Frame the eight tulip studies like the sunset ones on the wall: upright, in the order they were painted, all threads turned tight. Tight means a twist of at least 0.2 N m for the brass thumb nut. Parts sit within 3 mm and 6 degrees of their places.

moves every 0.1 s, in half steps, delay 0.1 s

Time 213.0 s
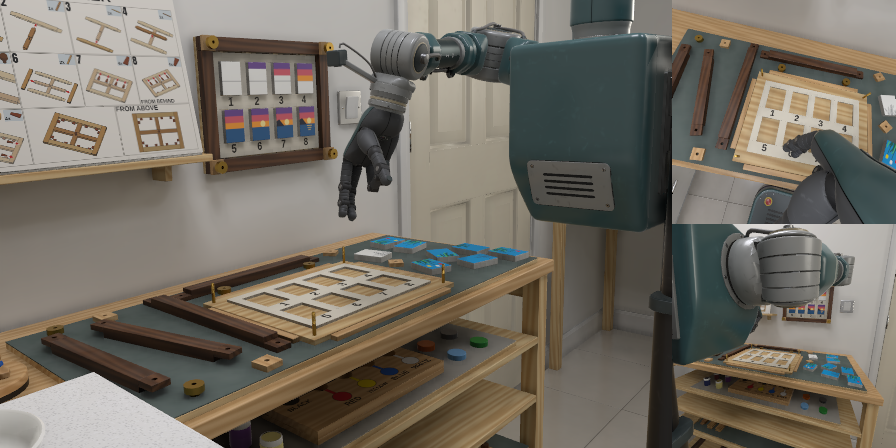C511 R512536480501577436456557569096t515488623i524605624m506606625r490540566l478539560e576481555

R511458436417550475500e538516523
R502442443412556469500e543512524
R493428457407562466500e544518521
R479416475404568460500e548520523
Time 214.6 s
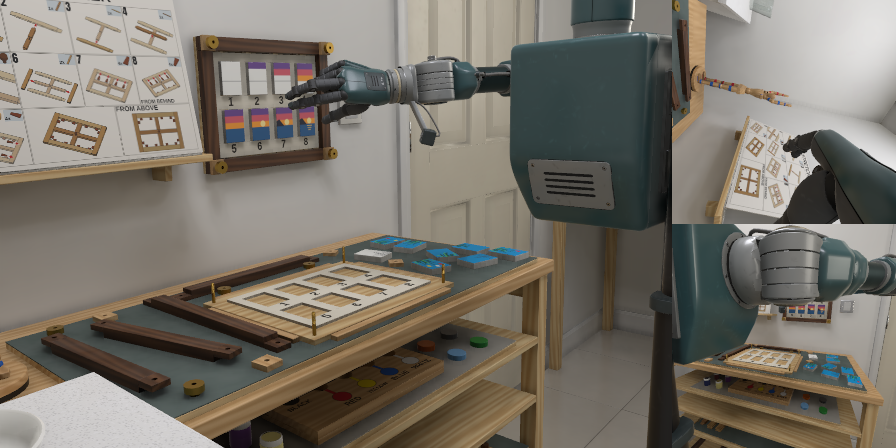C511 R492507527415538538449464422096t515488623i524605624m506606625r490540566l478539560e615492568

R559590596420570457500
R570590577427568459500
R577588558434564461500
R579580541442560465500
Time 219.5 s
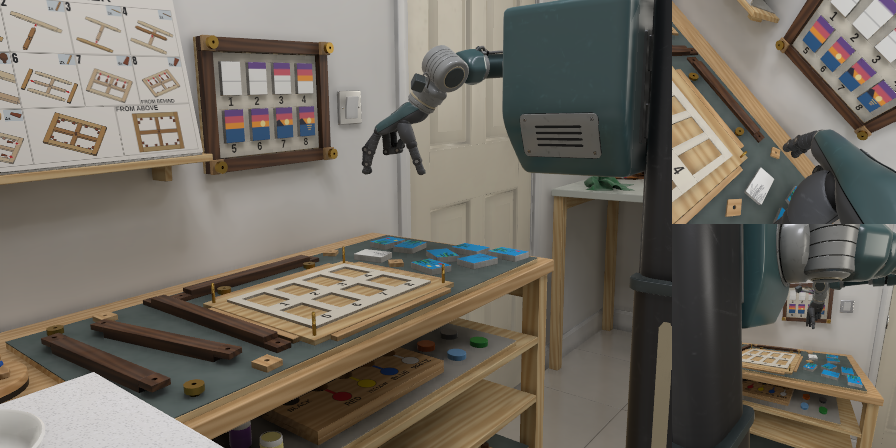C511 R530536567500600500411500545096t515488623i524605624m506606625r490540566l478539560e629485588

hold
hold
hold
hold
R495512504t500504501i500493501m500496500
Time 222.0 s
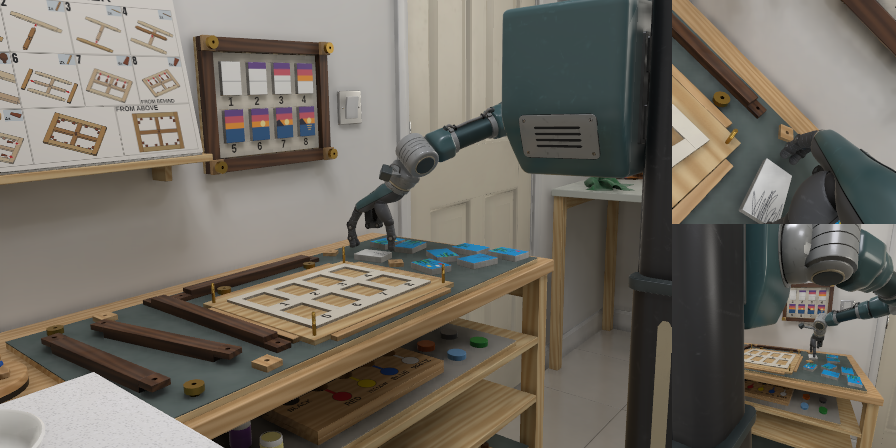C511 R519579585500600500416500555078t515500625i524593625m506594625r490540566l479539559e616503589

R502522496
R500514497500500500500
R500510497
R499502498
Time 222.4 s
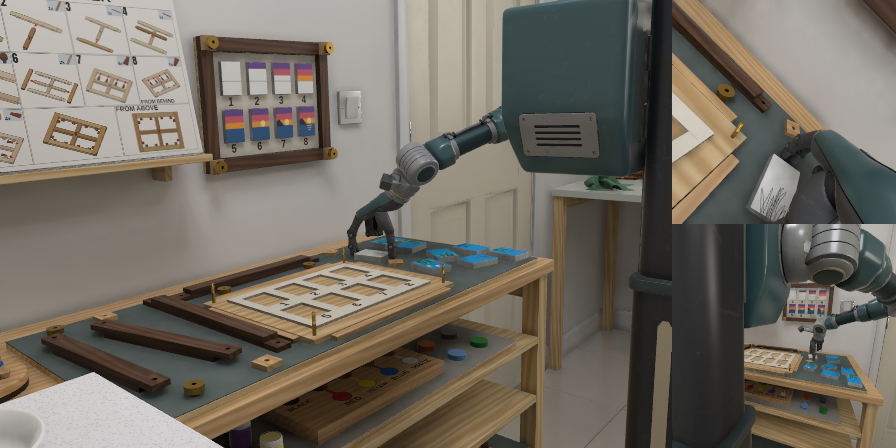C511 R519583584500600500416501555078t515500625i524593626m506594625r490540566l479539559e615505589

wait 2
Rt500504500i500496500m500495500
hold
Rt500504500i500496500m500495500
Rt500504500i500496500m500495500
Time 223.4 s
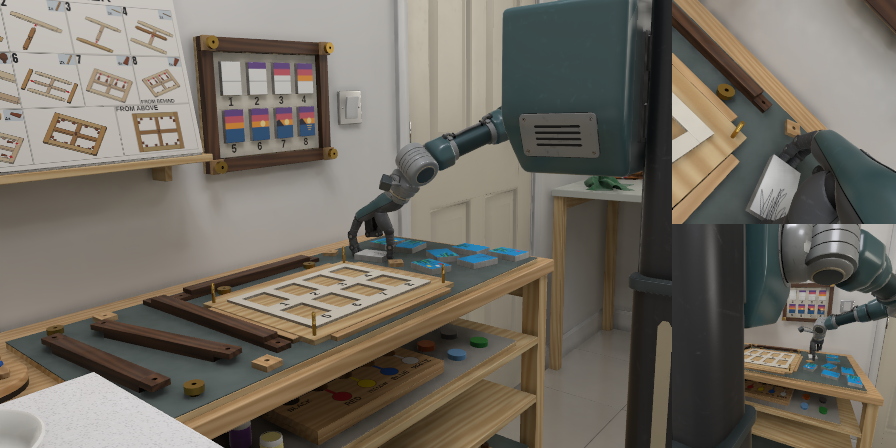C511 R519584584500600500416501555068t515503625i524586625m506587625r490540566l479539559e615505589

Rt500513500i500497500m500495499r500500497l501500497
Ri500495500m500494499r500500497
R500496497t500512500i499494500m500493500r500500497l501500497
R500488497r500500497
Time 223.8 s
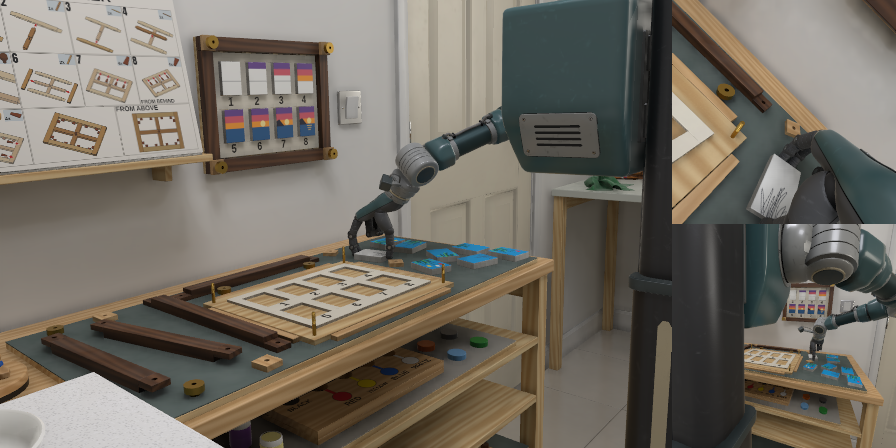C511 R519584584500600500416501555066t515506625i524587625m506587625r490540563l479539557e615505589

R500476497t501512500m500493499r500500497l500500498
R500462497i500494500r500500497l500500498
R496450491
R487442479r500501497l500501498
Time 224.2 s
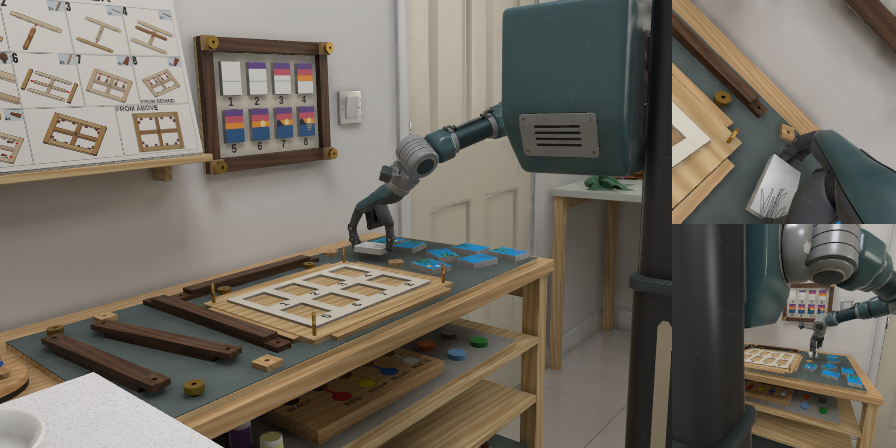C511 R519578584500600500416501555065t515506625i524586625m506586625r491540559l479540554e616503589

R473446460500502500500
R459460438500504500500e448486501
R447476417500506500500r499501499l500501499
R438490402500506500500
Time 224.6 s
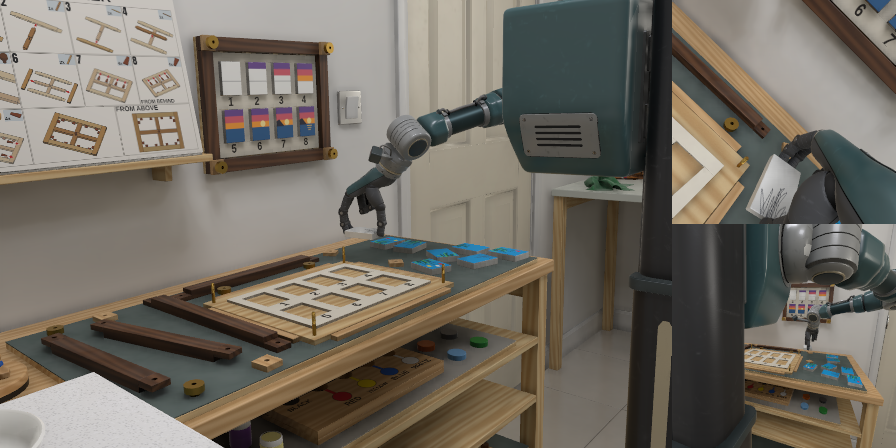C511 R513568575500600500417500556065t515506625i524586625m506586625r491541557l479541552e611500589

R433498395500506500500
R431500396500506500500r500502499l500501499e391516470
R433500395500508500500e387510461
R432498394502508499500
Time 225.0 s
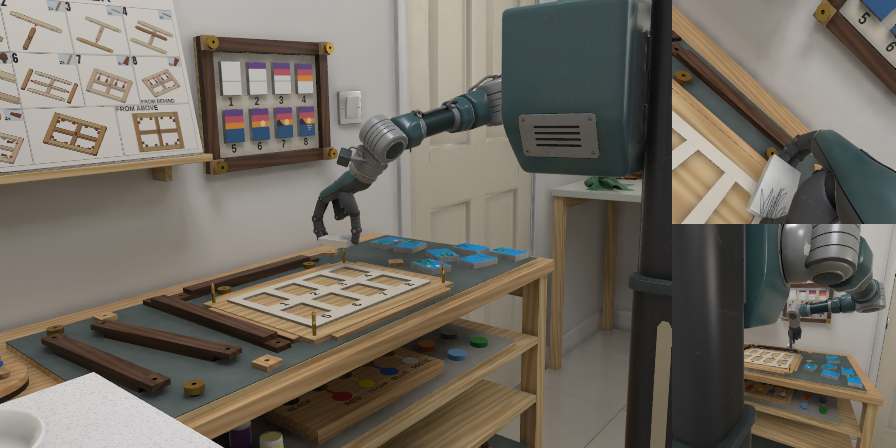C511 R498568554500600499420501560065t515506625i524586625m506586625r490542556l478542551e590503585

R432498394502506499500
R432498394500506500500
R433504395501506502500e405516428
R433516395501506502500e408516419
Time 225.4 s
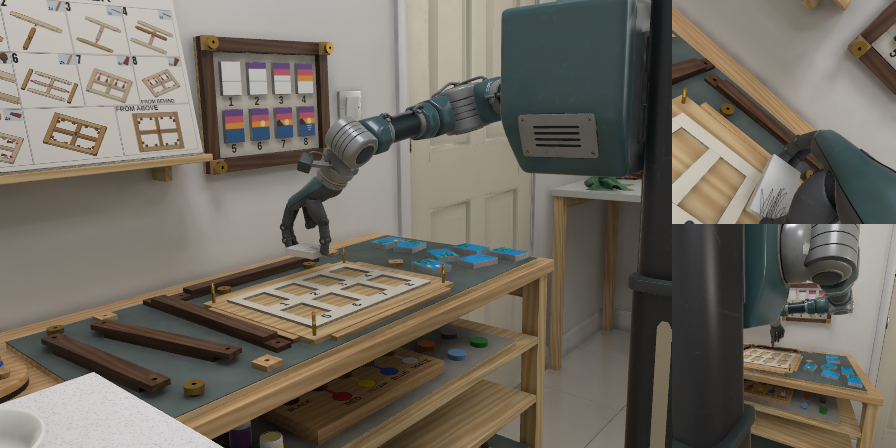C511 R484568532501600500423501564065t515506625i524586625m506586625r490543556l478542551e567506573

R437530400501506502500e419524413
R444544410500506500500e438550412
R455546429e462566421
R469534451498502501500e482562441
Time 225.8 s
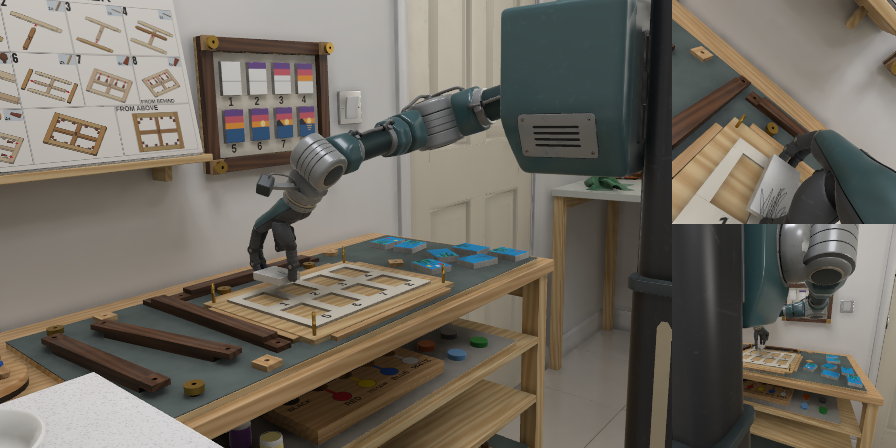C511 R471575513501600500426501567065t515506625i524586625m506586625r490543556l478542551e550512556

R484518472500502503500e494540465
hold
hold
R502500499
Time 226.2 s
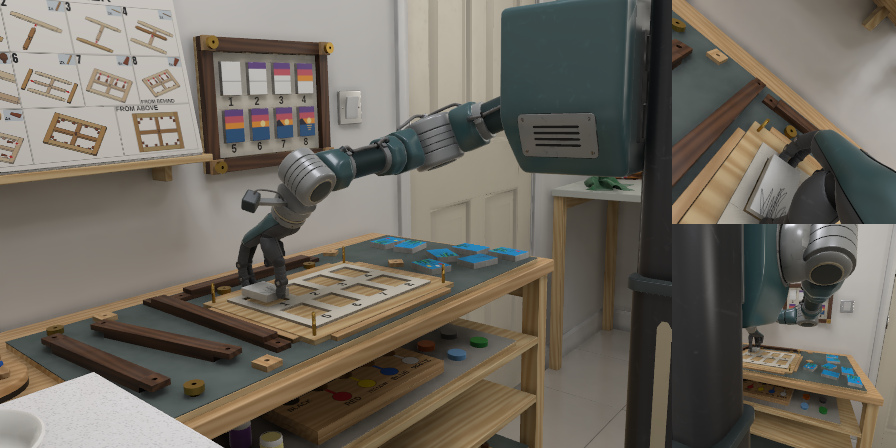C511 R468578508500600500427500568065t515506625i524586625m506586625r490543556l478542551e548521547

hold
R502500499
R501502502e504512499
R501504502e508520497
R503506500499498498500e508520497
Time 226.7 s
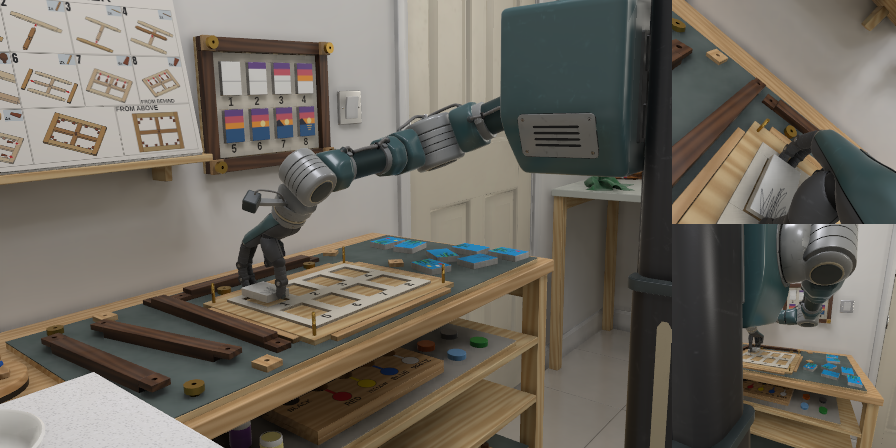C511 R468579508500600500427500568065t515506625i524586625m506586625r490543556l478542551e548522547

R502504499e506514498
R500508500500500500500
R500506500
R502504499
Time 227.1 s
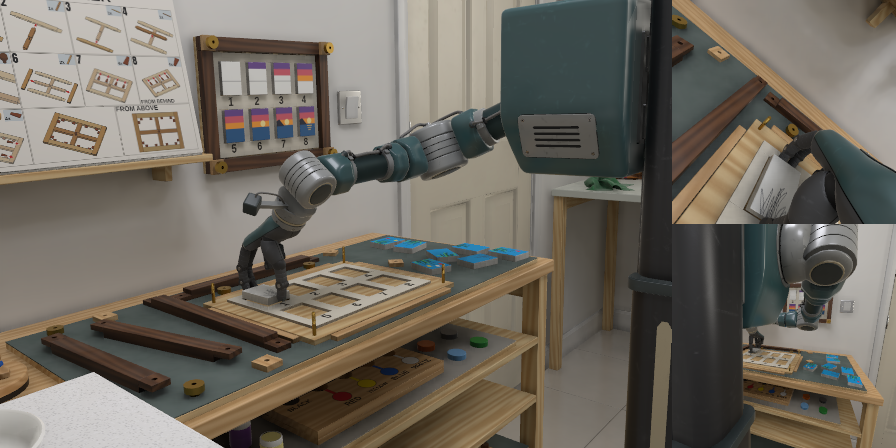C511 R468580508500600499426501568065t515506625i524586625m506586625r490543556l478542551e549525546

R502502499
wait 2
Rt500506500i500497500m500497500
Rt499500500i500499500m500500501
Rt500499500i500501500m500501500
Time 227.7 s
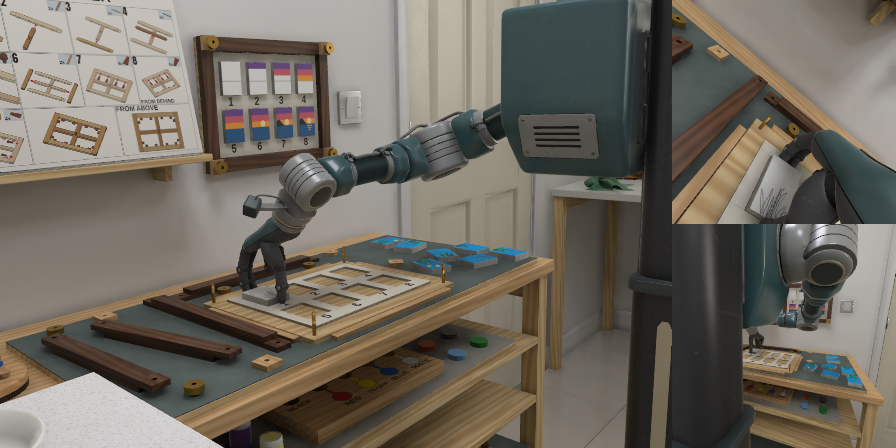C511 R468581508500600500427500568066t515505624i524586625m506586625r490543556l478542551e549526546

Rt500499500i500502500m500502500
Rt500499500i500503500m500503500
Rt500498500i500503500m500504500
Rt500497500i500504500m500505500
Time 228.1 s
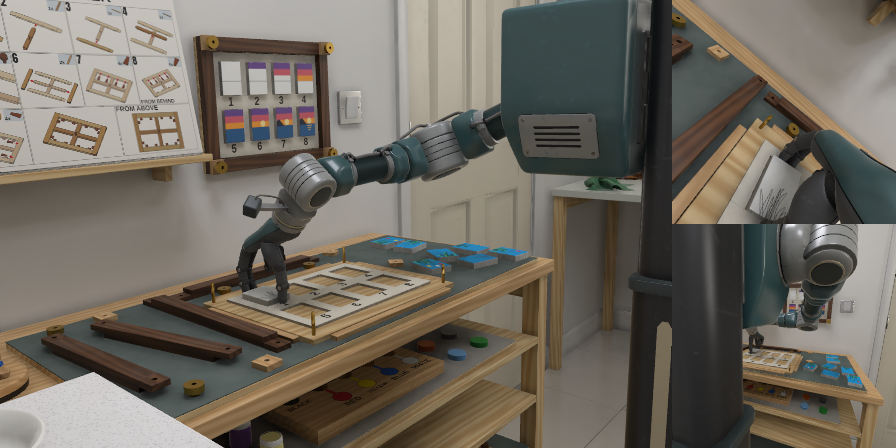C511 R468581508500600500427500568070t515503624i524589625m506588625r490543556l478542551e549526546

Rt500498500m500505500
Rm500505500
hold
R502496499m500503501
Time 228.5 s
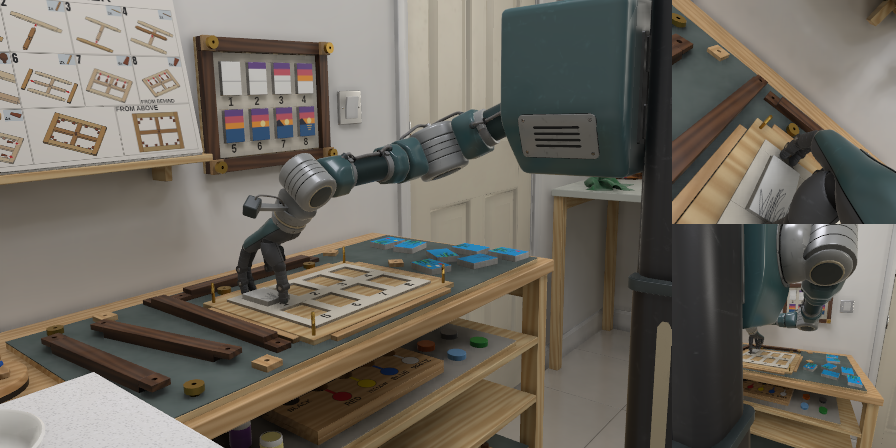C511 R468581508500600500427500568076t515501624i524592625m506592624r490543556l478542551e549526546

R502490499
R508476501500498500500i500501500r500500501l500499501
R520460507500492500500m500499500r500498504l501498503
R541456522500486500500r500499503l501498506
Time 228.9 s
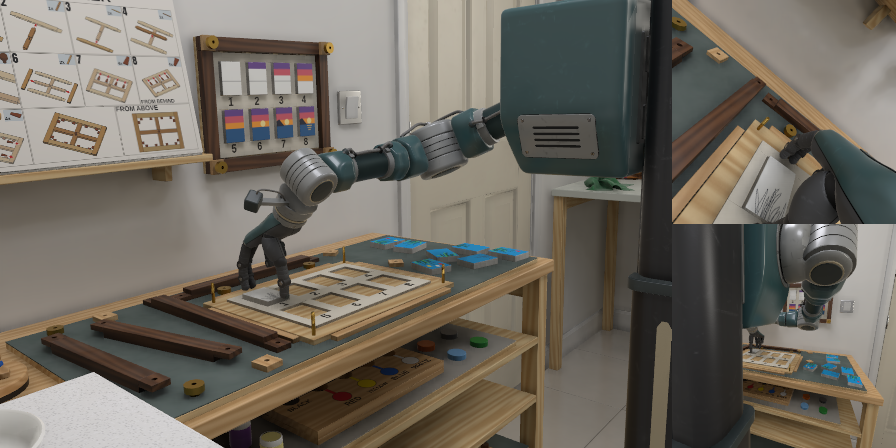C511 R469577508500600499426501567078t515500624i524592625m506595625r490543557l478542551e549525547

R565464534500478500500r500498506l500499503
R586480546500470500500m500499500r500500504l500500502e575482592
R602490554500464500500r500500504l500500502
R610498558500460500500r500500502
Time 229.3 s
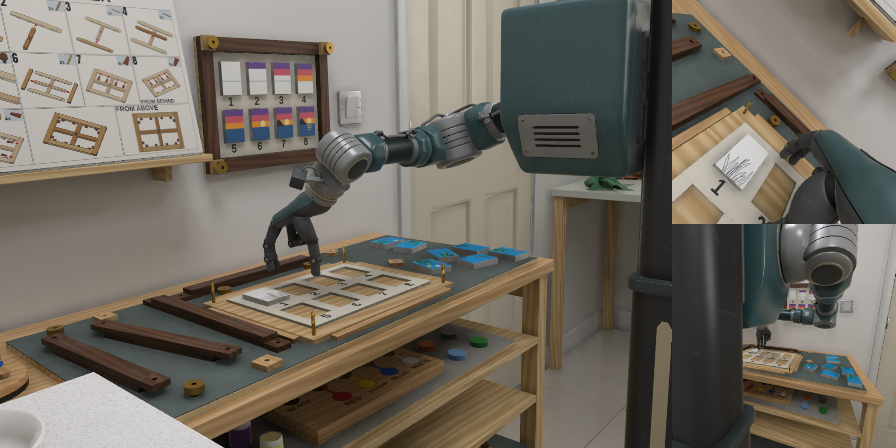C511 R483571516500600500415500553078t515500624i524593625m506593625r490541563l478540556e560522561

R611502557499460498500r500500502l500500502
R610500556500460497500e633472576
R610500556500460497500r500499501e639462564
R609500557500460500500r500499501l501500501e647456551
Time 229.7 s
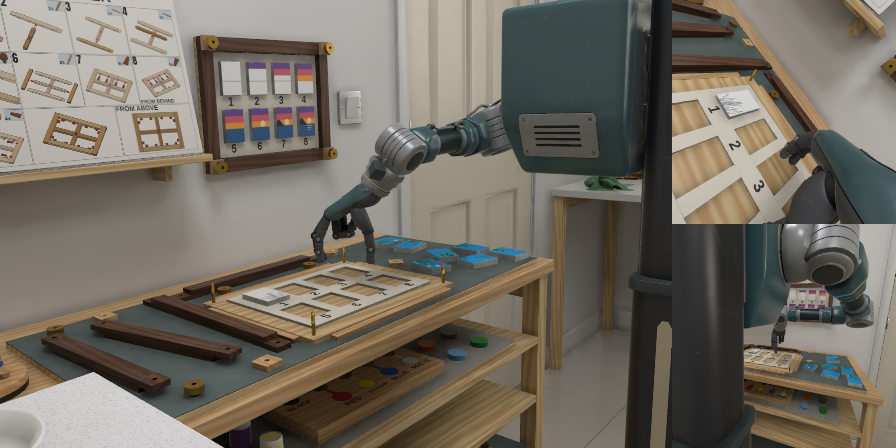C511 R507571529500600500403500526077t515500624i524593625m506593625r490541565l478540558e586518580

R610500558500460500500
R610500558500460500500l500499501
R609500557500462497500l500499501
R609500557500462497500
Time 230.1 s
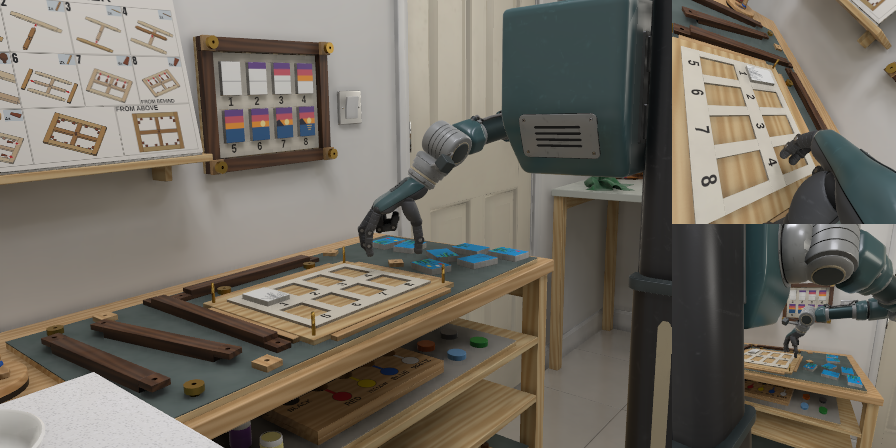C511 R530571541500600500400500497077t515500624i524593625m506593625r490540566l478539559e618509588

R609500557500460500500
R606500556500460500500e622440467
R600500555502464499500
R592502551502466499500
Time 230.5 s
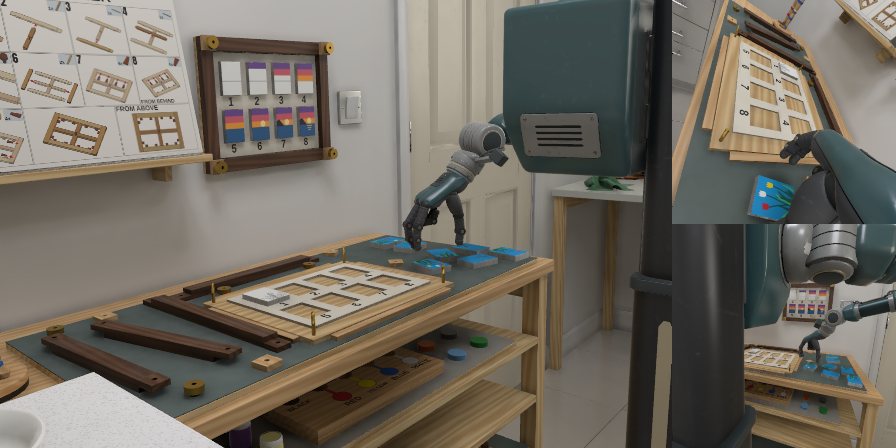C511 R552571553500600500405500470077t515500624i524593625m506593625r490540566l478539560e646497584

R589514547499466498500
R578522539499470498500
R557524527500476500500
R536518516502484499500
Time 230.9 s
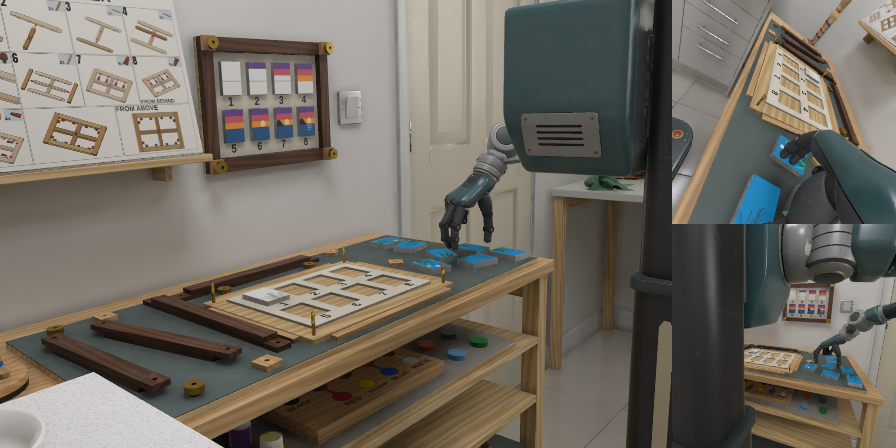C511 R570574563500600500413500450077t515500624i524593625m506593625r490540566l478539560e662493575

R515510507
hold
hold
R500498497500500500500
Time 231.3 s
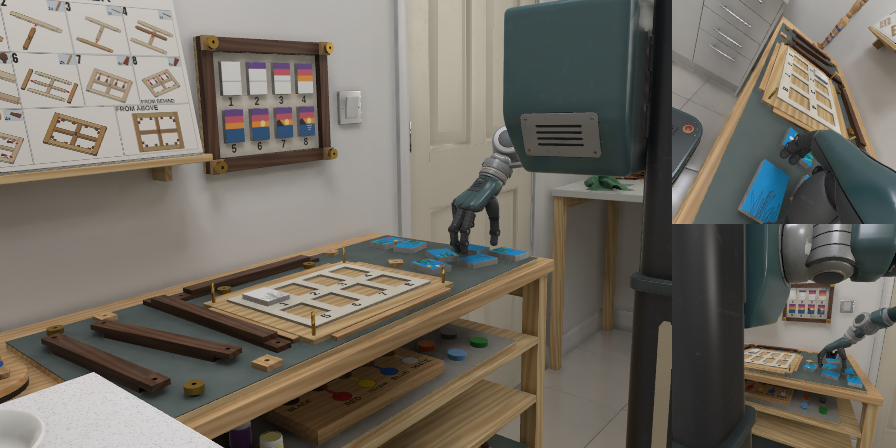C511 R573576565500600500416500446077t515500624i524593625m506593625r490540566l478539560e664493574

hold
hold
R499506496
R499514496
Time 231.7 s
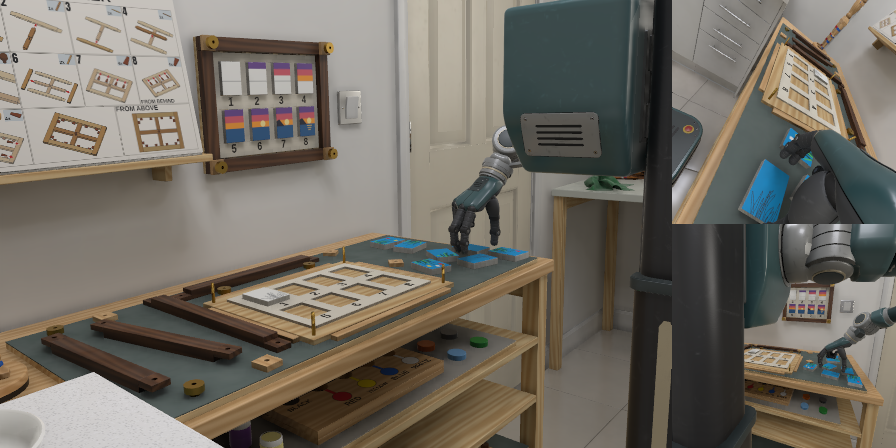C511 R573576565500600500416500446077t515500624i524593625m506593625r490540566l478539560e665493574

R498520497
R498522497
R500522497
R500520497
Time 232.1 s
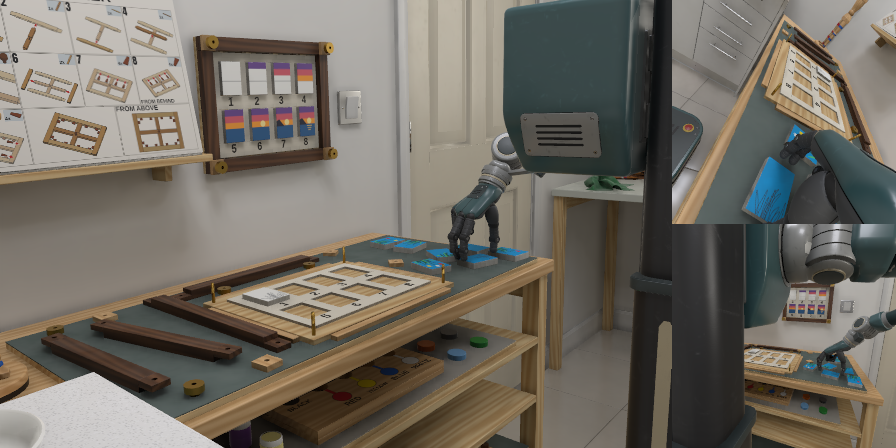C511 R573580565500600500416500446077t515500624i524593625m506593625r490540566l478539560e663494575

R500514497
R498508497
R500504497
hold
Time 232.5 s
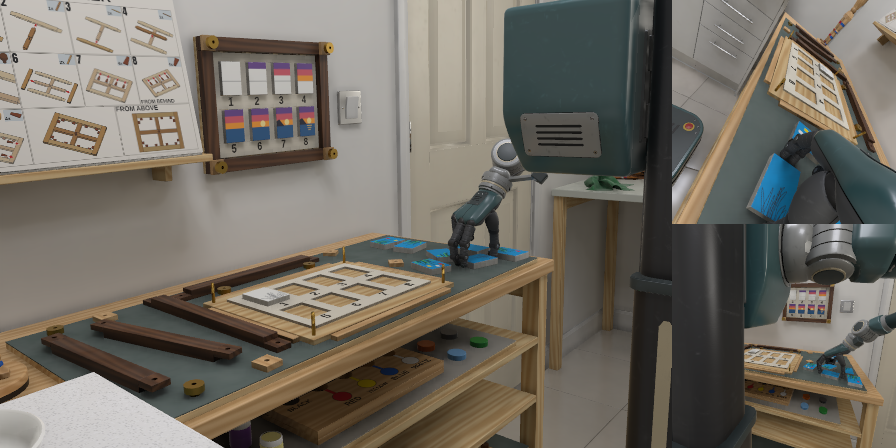C511 R573583565500600500416500446077t515500624i524593625m506593625r490540566l478539560e662495576

hold
hold
Rt500505500i500495500m500495500
hold
Rt500505500i500495500m500495500
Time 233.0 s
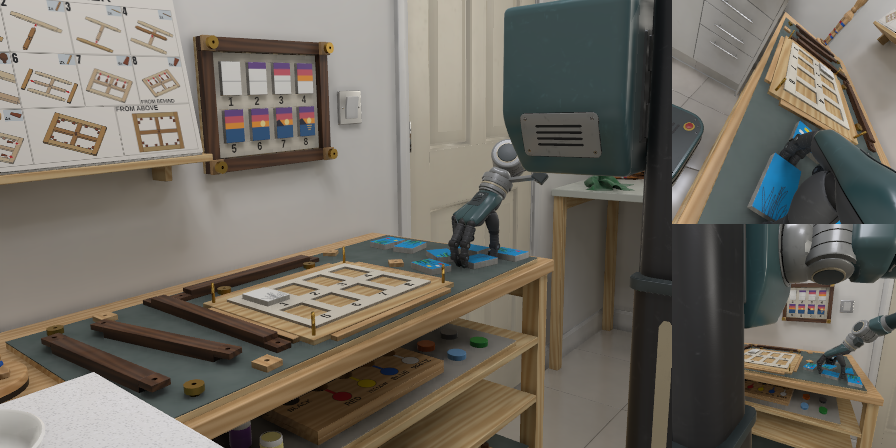C511 R573583565500600500416500446072t515503624i524590625m506590625r490540566l478539560e662495576

Rt500505500i500495500m500495500
Rt499500500i500495500m500495500
Rt500503500i500499500m500499500
Rt500509500i499499500m500498499r500500498l500500498
Rt501514500i499497500m500497499r500500497l501500497
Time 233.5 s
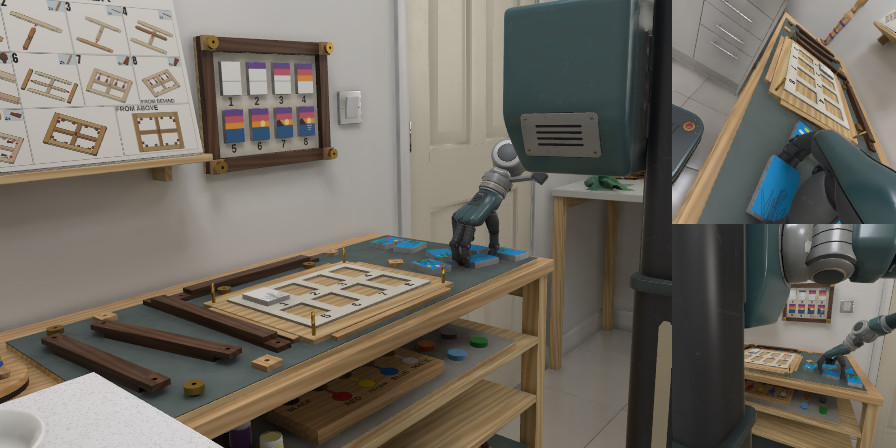C511 R573583565500600500416500446067t515504624i524586625m506586626r490540566l478539560e662495576

R498494497i499495500m500495499r500500497
R499488496t501512500i500493500m500493500r500500497l501501497
R492476493500502500500r500500497
R482462489500508500500r500500497l500500498
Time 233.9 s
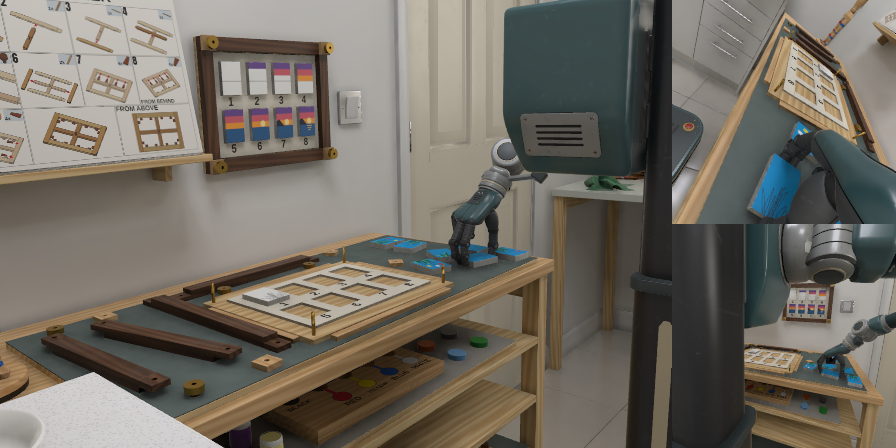C511 R573582565500600500416500446066t515506624i524587625m506587625r490540562l479539556e662495575

R460456480500516500500r500500497l500500498
R436464467500526500500
R419478458500532500500t500513500r500501498l500501498e445502533
R412490455500536500500e427514536
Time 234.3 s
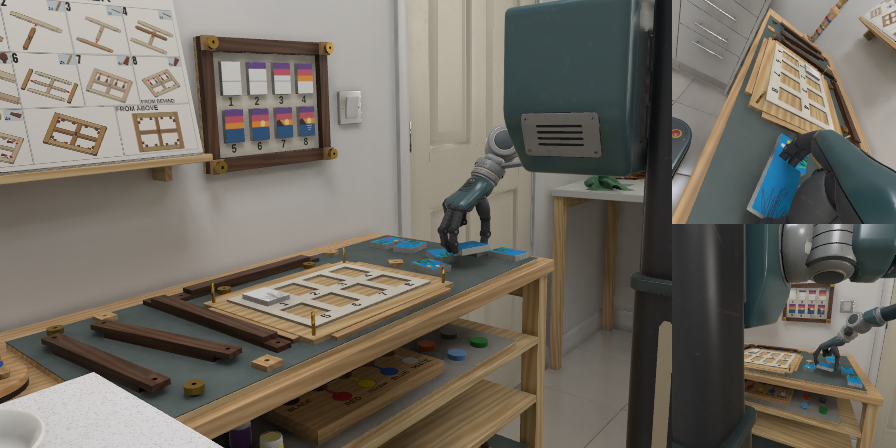C511 R565575561500600500410500456065t515506624i524587625m507587626r491540559l479540554e660495577

R408496453500538500500e420536534
R402500448500542500500r499501499l500501499e408556530
R395500445500546503500
R390498444500546503500
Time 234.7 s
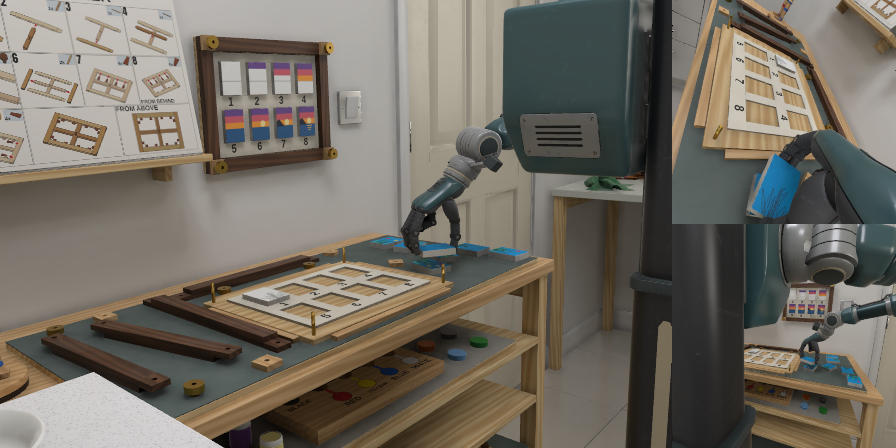C511 R546574552502600500402501481065t515506625i524587625m507587626r490541557l478541552e642501585

R391498446501546502500r500501499
R391498446501546502500
R391500446500548500500e353556479
R391500446500546500500e350546464
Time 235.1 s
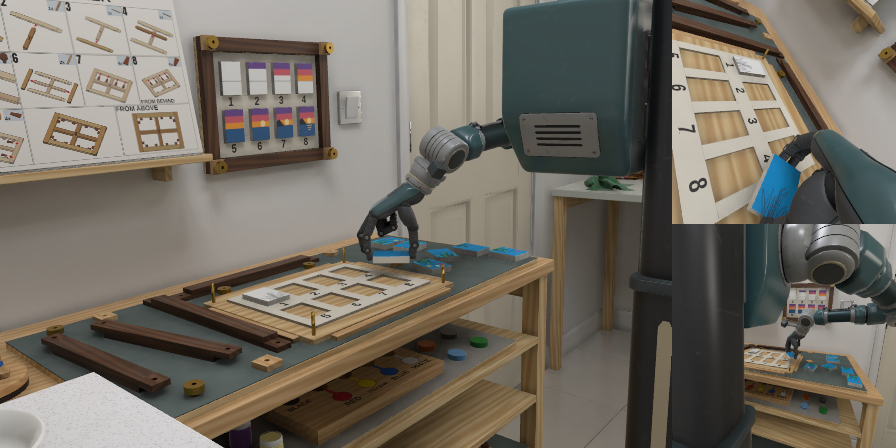C511 R523574541500600500401500513065t515506625i524587625m507587626r490542556l478542552e614515586

R391498446501546502500e356538452
R393500445501546502500e359534437
R395502445502544499500e368528425
R404512451502540499500e388524421
